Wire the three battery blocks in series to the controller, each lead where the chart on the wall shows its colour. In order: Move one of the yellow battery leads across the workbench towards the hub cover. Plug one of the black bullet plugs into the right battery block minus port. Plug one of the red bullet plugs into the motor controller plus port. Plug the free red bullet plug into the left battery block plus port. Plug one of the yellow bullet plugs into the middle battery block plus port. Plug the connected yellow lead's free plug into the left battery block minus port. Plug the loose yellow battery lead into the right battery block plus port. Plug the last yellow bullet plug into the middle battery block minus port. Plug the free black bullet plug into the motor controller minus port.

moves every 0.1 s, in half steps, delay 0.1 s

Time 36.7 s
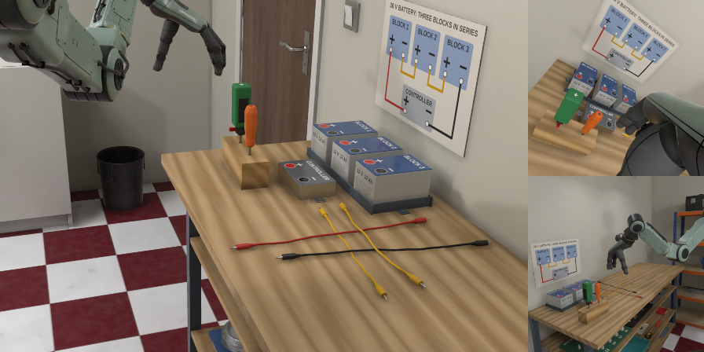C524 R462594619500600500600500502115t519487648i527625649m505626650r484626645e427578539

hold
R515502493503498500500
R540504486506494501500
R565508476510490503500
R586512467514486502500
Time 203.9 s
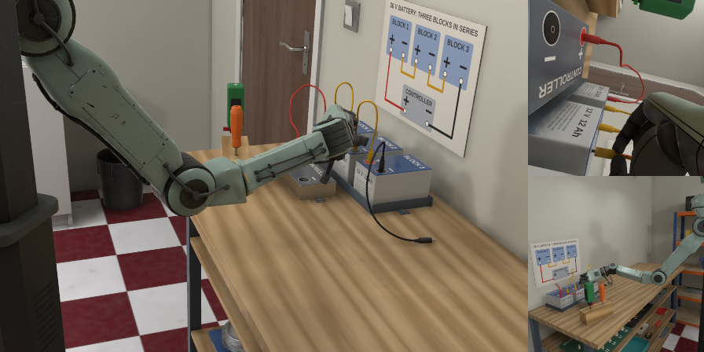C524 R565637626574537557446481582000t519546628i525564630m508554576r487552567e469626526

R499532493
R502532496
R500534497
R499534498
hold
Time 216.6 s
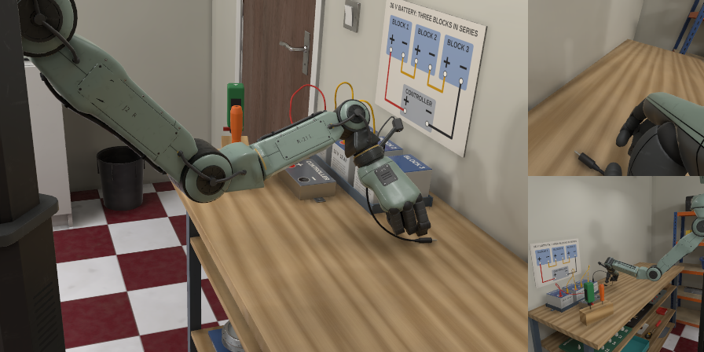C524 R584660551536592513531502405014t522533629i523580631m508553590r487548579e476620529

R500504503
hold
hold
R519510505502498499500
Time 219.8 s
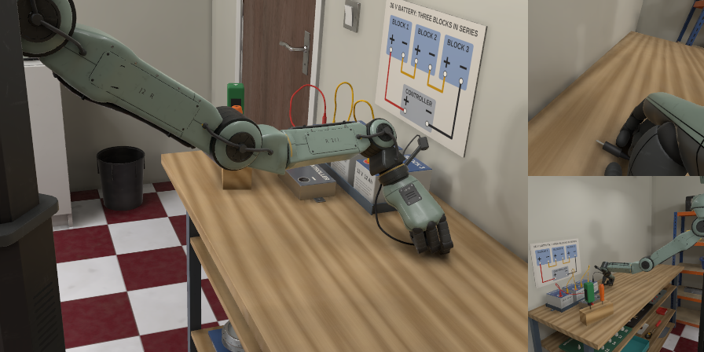C524 R598670552536592515529504404014t522533629i523579630m508553590r487548579e489605533

hold
hold
hold
R509502498i499502502
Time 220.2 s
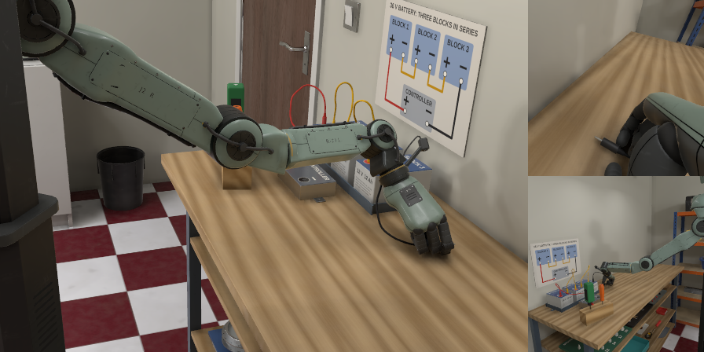C524 R598670551536592515529504404013t522533629i523578630m508553590r487548579e490604533

R516496495
R519498492
R518504491
R511506494
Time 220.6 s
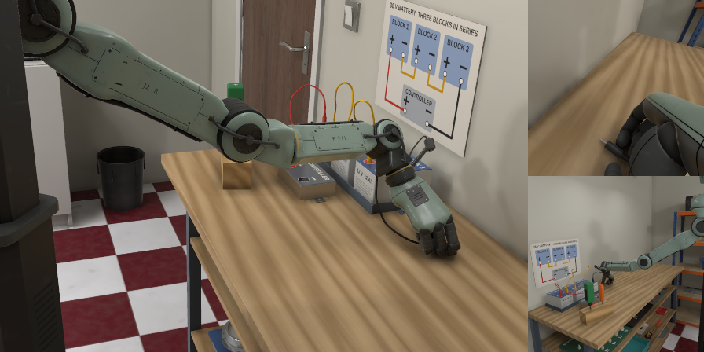C524 R602670550536592515529504404014t522533629i523579631m508553590r487548579e492601533

R502508499
hold
hold
Ri499502501
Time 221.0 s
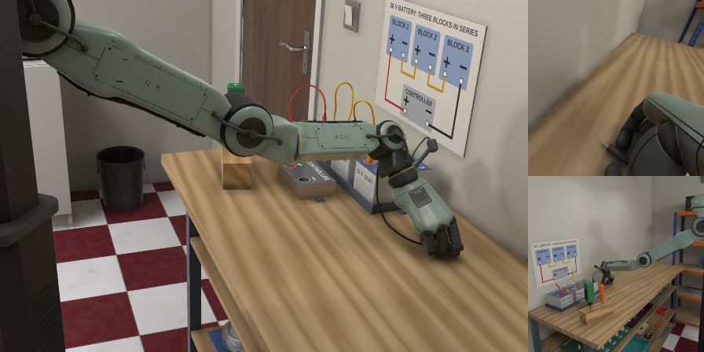C524 R603670550536592515529504404013t522533629i523579630m508553590r487548579e494598533

Rt500501500i500500501
Rt500505500i500496501
hold
R500508503t500504500i501495500
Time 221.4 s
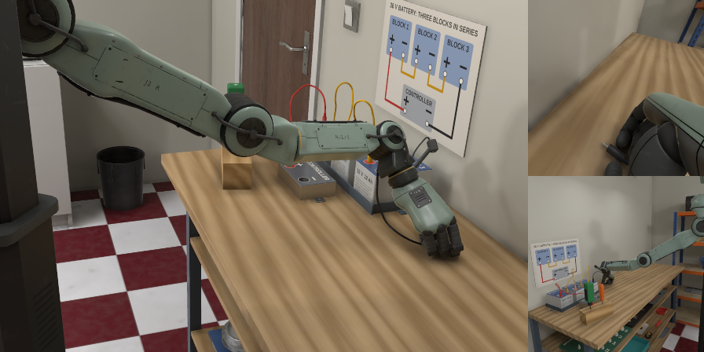C524 R603670549536592514529504404010t522536629i523577631m508553590r487548579e494598533

Ri501495500
Rt500501500i501495500
Rt500501500i500496501
Rt500502500i500496501
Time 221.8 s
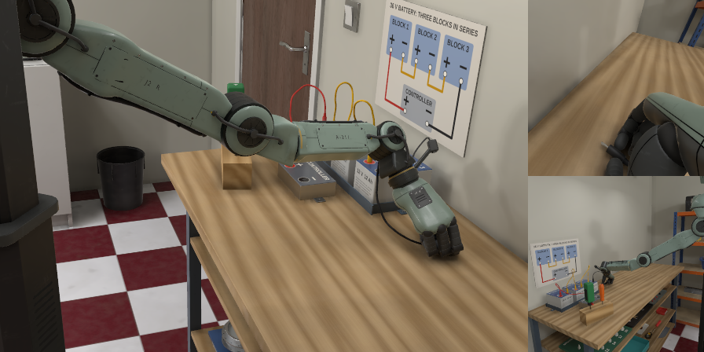C524 R603670549536592515529504404004t522539628i525571630m508552590r487548579e494598533

Rt500502500i500496500
Rt500504500i500498500
Rt501506497i501495497m500500499r500501499
Rt501514493i502487493m500500496r500500497
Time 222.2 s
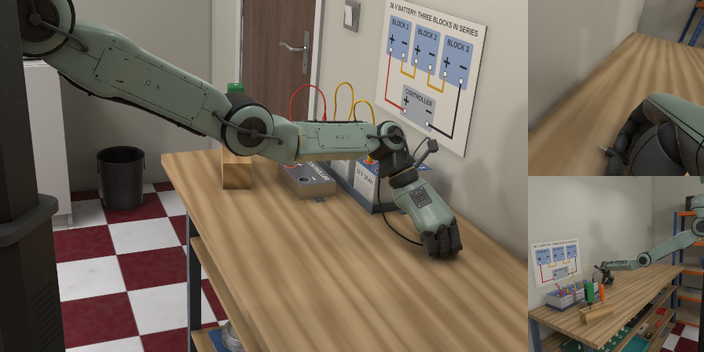C524 R603670550536592515529504404000t522541628i525569630m508552590r487548579e494598533

R498506501t503520488i504481487r500500496
Rt503518490i504482489m500500496
Rt503520490i504481489m500500496r500500497
Rm500500496r500500497
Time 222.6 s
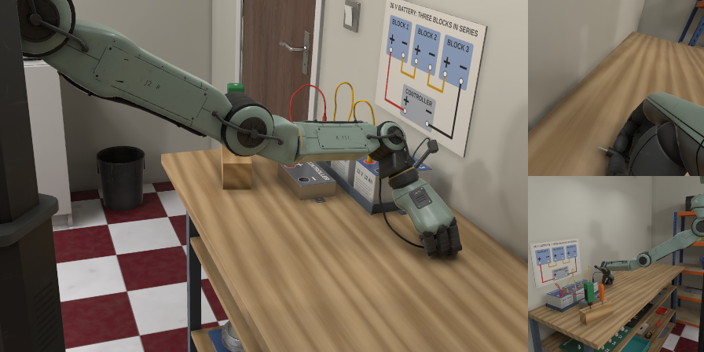C524 R603670549536592515529504404000t522544627i525567629m508553585r487548575e494598533

Rm500500496r500500497
R498504501m500500496r500501497
R497494502i504480487m500500496r500501497
R497478502
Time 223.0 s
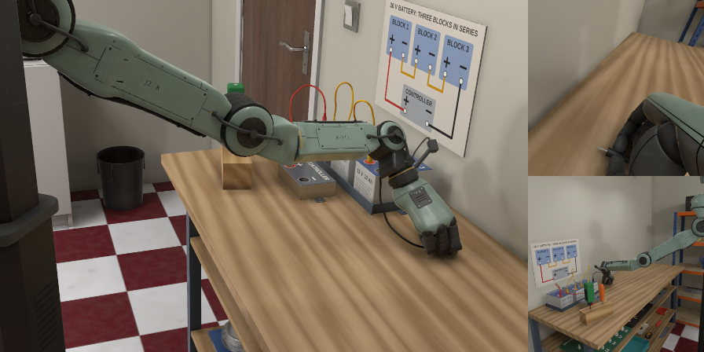C524 R603670549536592515529504404000t522544628i525567630m508553579r487549571e494598533

R495456504500494503500t503518490i504481488m500501497r500501497
R494438505499488506500t503514492i503485491m500501497r500501497
R492436503499480508500t502510495i502489494r500501497
R492442503498472514500t502511494i502488493m500501499r500502498
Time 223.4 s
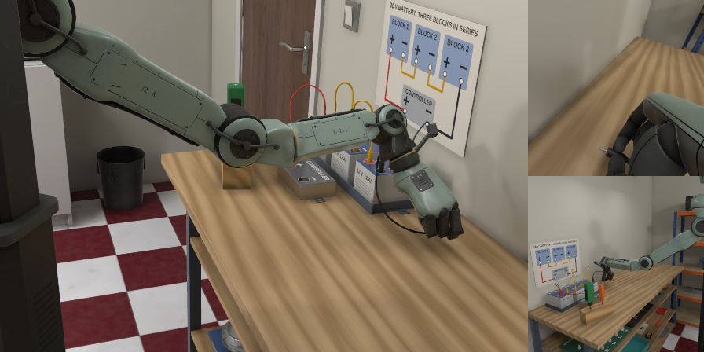C524 R601660550532593517535505407000t522544628i525567630m508554575r487550568e491603531

R492448503497466515500t503513493i503486492
R494446505498466514500t503516491i504484490r500501500
R489446506500466513500t503518490i504483489
R489446509499464511500t503520489i504481487m500500501r500500501
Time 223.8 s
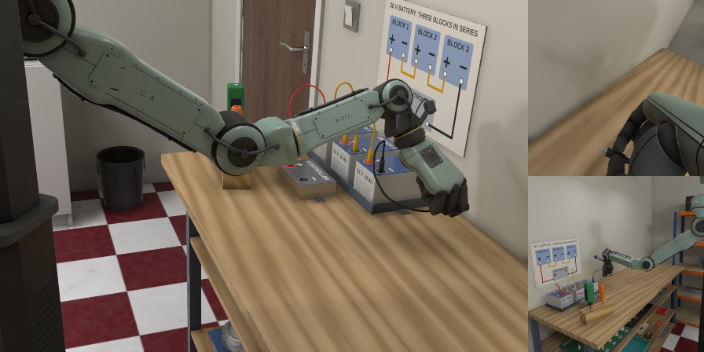C524 R599648552517596521557508418000t522544628i525567630m508554575r487552566e491606528

R489448509497464510500t503518490i504483488
R487448510497464510500t503517490
R486450511497464510500
R486450511499464508500t503515492i504484490
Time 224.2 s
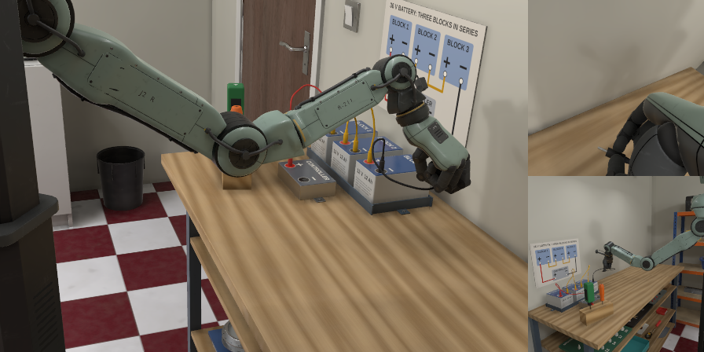C524 R595636554504598522576511437000t522544628i525567630m508554576r486552567e492605526

R484450512498464507500t502512494i502487492m500500499r500500499
R481452515497464505500t502511495i502488493
R480452516498464504500t501509496i499490494
R480452516500464503500t503510495
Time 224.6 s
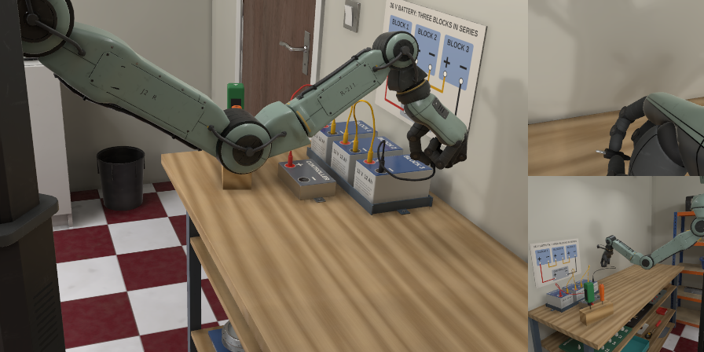C524 R591625557494598519591514460000t521543628i527566630m508554575r487552566e493604526

R480454516498462501500t503512494i502489493r500500501
R478454517497462500500t503514493i503487492m500500501
R475456520497464500500t503516491i503485490
R475458523497464500500t504518490i504483489
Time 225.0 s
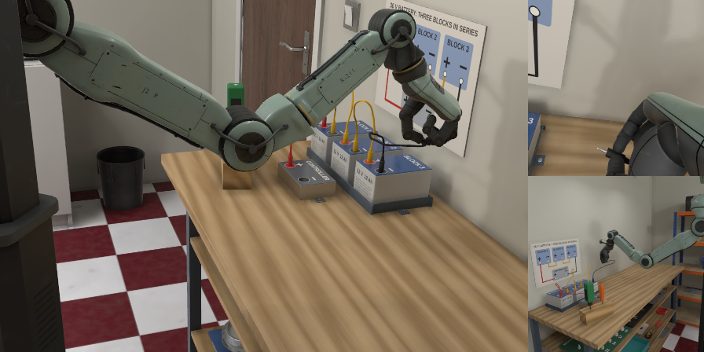C524 R586615560489598514598513487000t522543628i525566630m508554575r487552567e495602525

R473460524498464497500t504520488i504481487
R470460524498464497500
R469464525496464495500t503518490i504483489
R467464526498464494500t503520489i504481487
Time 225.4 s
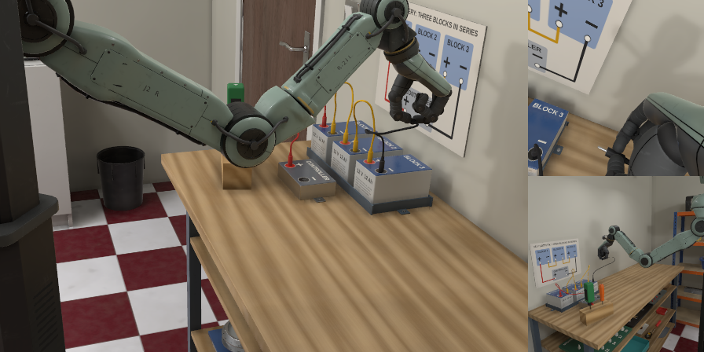C524 R580606565489599508598510514000t523543628i525566630m508554576r486552567e495601526

R467468529499464493500
R465470530498464491500
R464474531497466490500
R462478533497466490500t504518490i504483489
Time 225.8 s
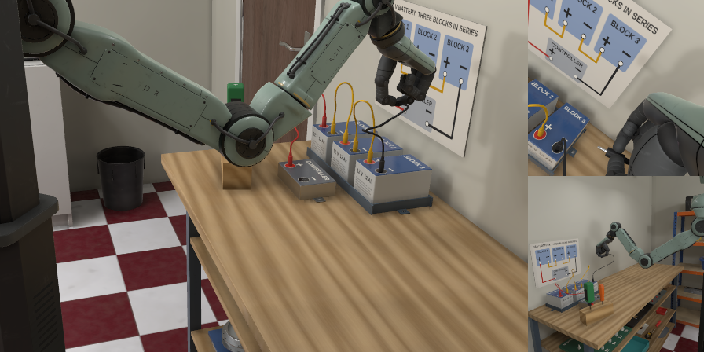C524 R572599571494600504591504541000t522543628i525566630m508554576r486552567e494601528

R459482535497466490500t504520489i504481487
R459486535499466488500
R459492535497466487500t503518490i504483488
R459496535496466485500t503520489i504481487
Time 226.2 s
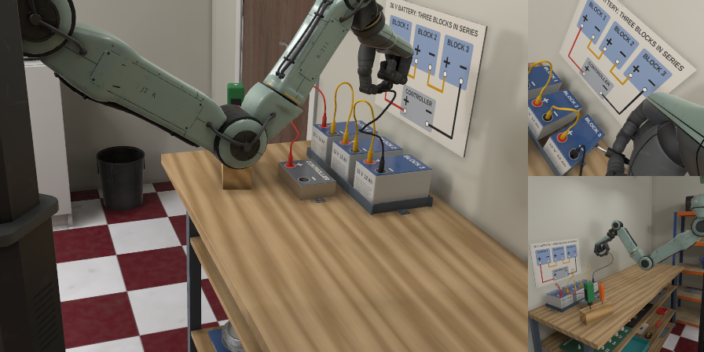C524 R564595579503600501577497563000t523543628i525566630m508554576r486552567e491603531

R457502536498468484500t503519490i504482488
R460508537499468483500t503515492i503486491m500500499r500500499
R460514537499468483500t502510495i502489494m500500498r500501498
R460518534498470481500t502508496i502492495r500501499
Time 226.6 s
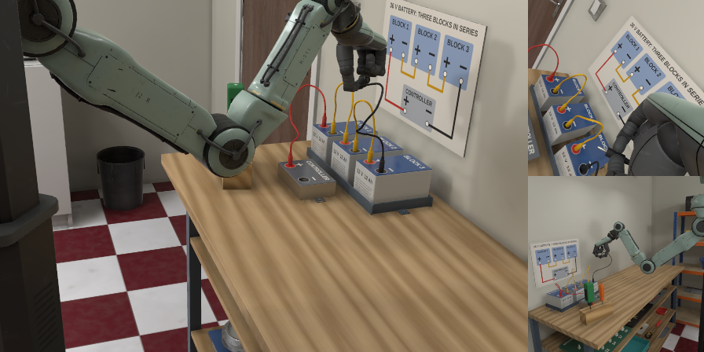C524 R555596587517599502558489581000t522543628i525566630m508554575r486552567e486609533

R462526533498470481500m501500500
R465530533497470480500m500500501r500500501
R466532532498472478500r500499501
R470536529500472477500
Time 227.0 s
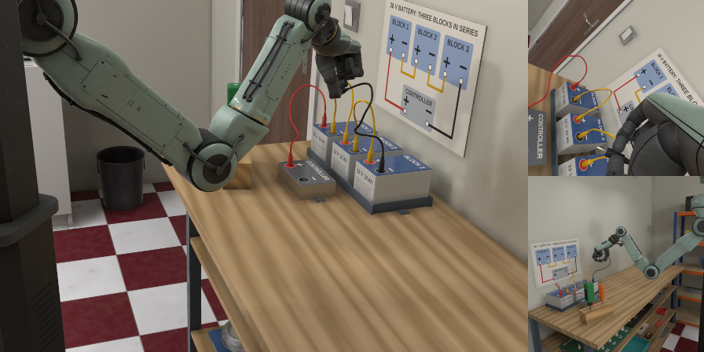C524 R547602594532595505535483592000t523543628i526567630m508554575r486553566e478616533

R471540525500472477500
R471542525499474476500t502510495i501489493
R476544524500474474500t502513494i502487492m500500501
R477546523500474474500t502509496i502491494
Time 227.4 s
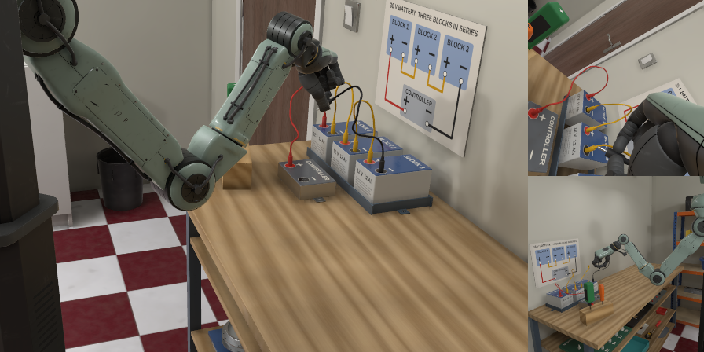C524 R542610600547587512512480597000t523543628i525566630m508554575r487552567e468625530

R479548519499476473500t502510495i502490493
R481550518500476472500t502513494i503487492
R482552516500478472500t502515493i503485491
R484552515499478470500t503517491i504484489
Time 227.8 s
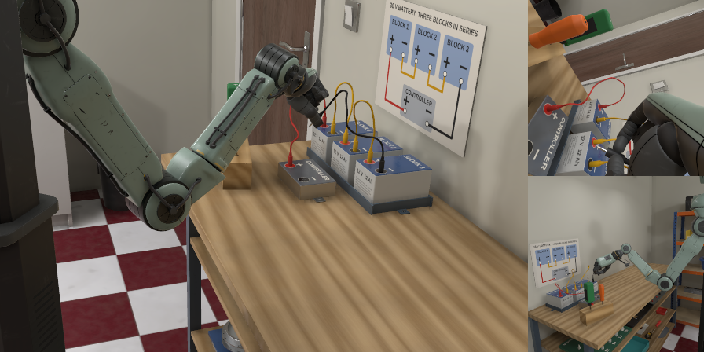C524 R538621605561576523489480597000t523543628i525567630m508554576r487552567e457633524

R486552514501478469500t503519489i504482487
R487554513501480469500t503520489i504481487
R489556509501482469500
R491556507501482469500t503519490
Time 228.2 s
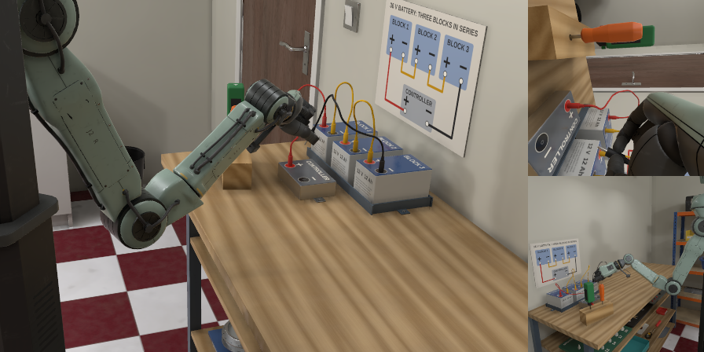C524 R535632609573560533470485594000t523543628i525567630m508555576r487552567e447639518

R493556508501482466500t503516491i504483489m500500499
R497556505501484466500t502512494i502487492
R497550502502488473500t502510495i502489493
R498538501501490479500t502507497i502491495
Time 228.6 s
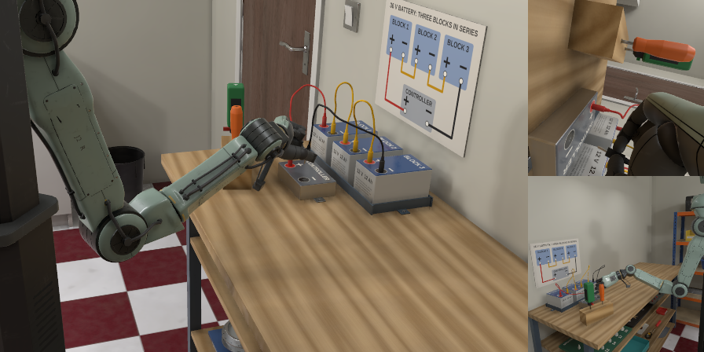C524 R534643611581540543456493589000t523543628i525567630m508554575r487552567e438642511

R500520500500494487500
hold
R500500500
hold
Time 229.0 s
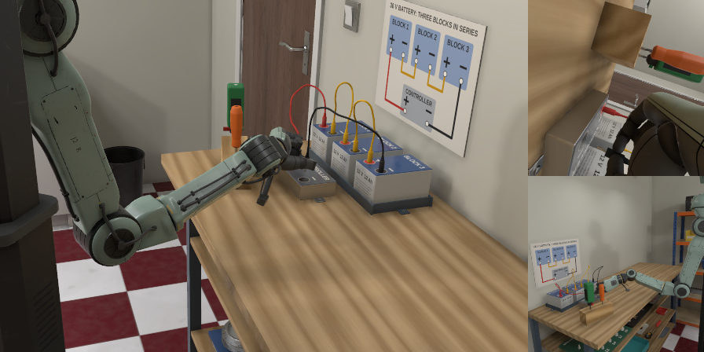C524 R534647611582534546452496588000t523543628i525567630m508554575r487552567e436643509

hold
hold
hold
hold
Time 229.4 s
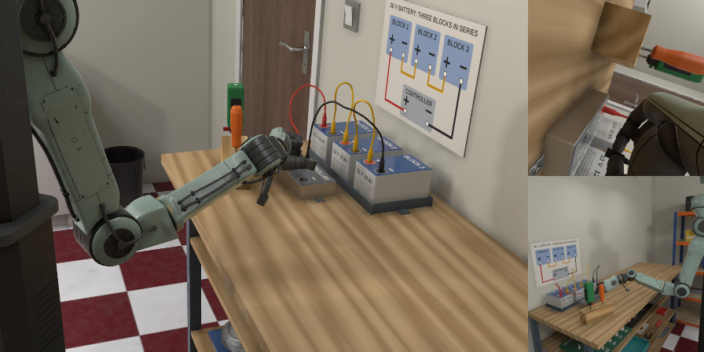C524 R534647611582534546452496588000t523543628i525567630m508554575r487552567e436643509

hold
hold
hold
hold
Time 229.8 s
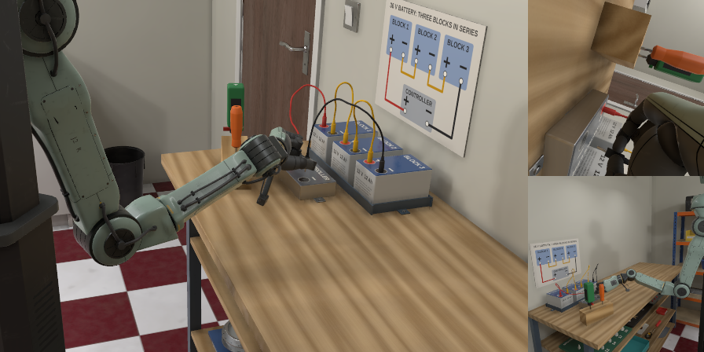C524 R534647611582534546452496588000t523543628i525567630m508554575r487552567e436643510

hold
hold
hold
hold
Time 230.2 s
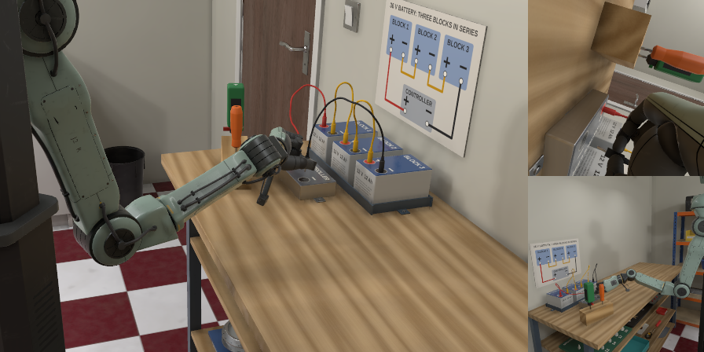C524 R534647611582534546452496588000t523543628i525567630m508554575r487552567e436643510

hold
hold
hold
hold
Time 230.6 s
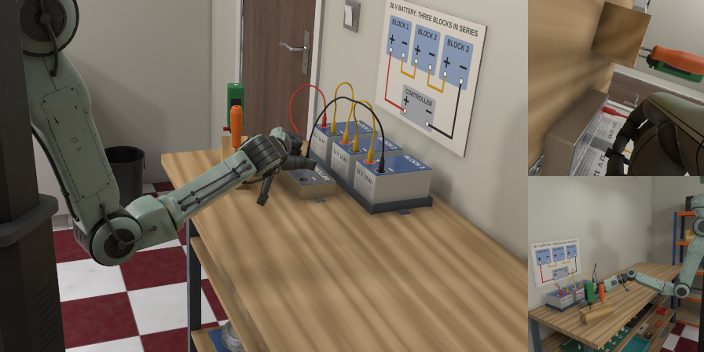C524 R534647611582534546452496588000t523543628i525567630m508554575r487552567e436643510

hold
hold
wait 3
R497508500499500496500
R497516500499500493500
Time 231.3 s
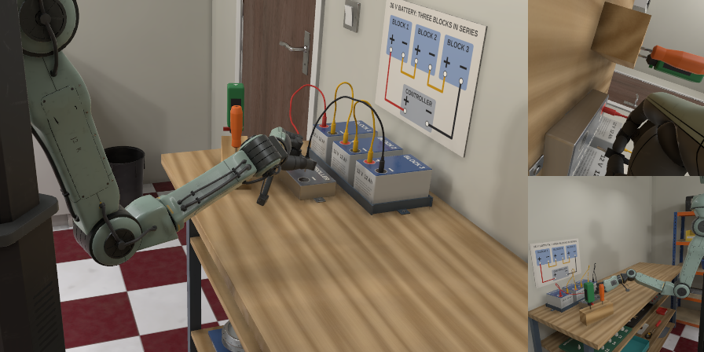C524 R534647611582534546452496588000t523543628i525567630m508554575r487552567e436643510

R496520501501500492500
R496518501501500492500
R497516500
R499512498
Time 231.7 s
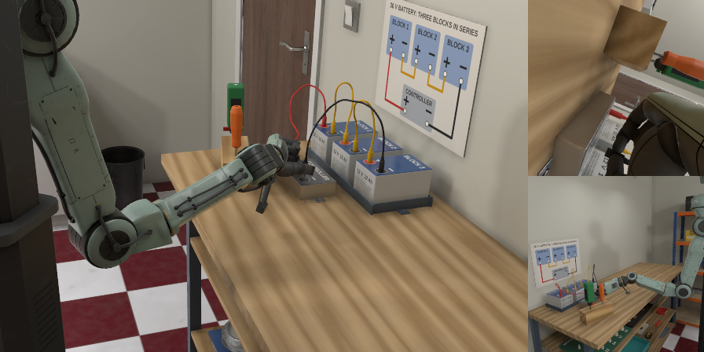C524 R534650611584529546452499588000t523543628i525567630m508554575r487552567e434644508

R501508502499500498500
R502504503
R500504503
hold
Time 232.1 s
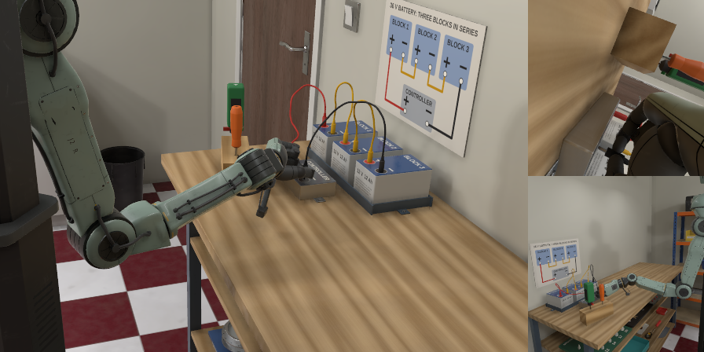C524 R534652611584528546452500588000t523543628i525567630m508554575r487552567e434644508

R500504500
hold
Rt502509496i502490494m500500501
Rt502511495i502488492
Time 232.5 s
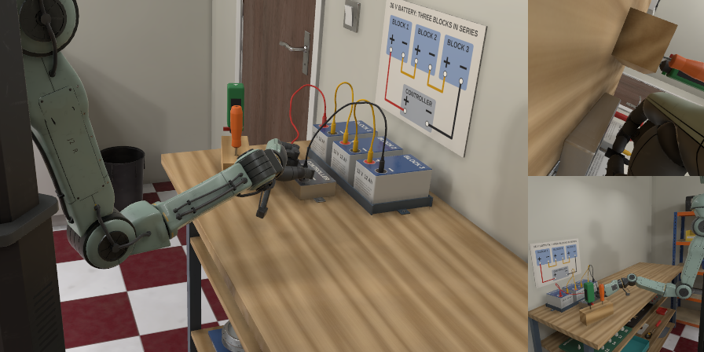C524 R534653611584528546452500588000t523543628i525566630m508554575r487552567e434644508

Rt502515493i502485490
R499502498502500496500t503517491i503483488
R499504498503500495500t503514493i503485490
R498510497t503516491i503483488
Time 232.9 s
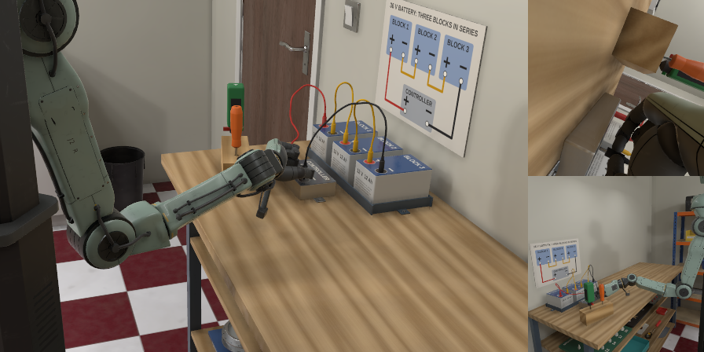C524 R534653611584527546452500588000t523543628i526567630m508554576r487552567e433644508

R500516497t503518490i503481487
R500520497t504520489i505481486
R500520500
R500524497
